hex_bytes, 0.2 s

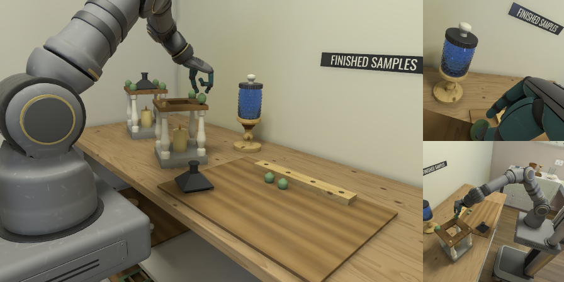R -26 138 953, 0 94 35, 100 0 2, 8, tips 13 25 105, 13 54 106, 5 36 62. Base. Camera 1199, 1 30 95, 100 -2 0

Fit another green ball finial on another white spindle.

7F380282980E7F9805FC38068287F38087D37F3800800800800800800
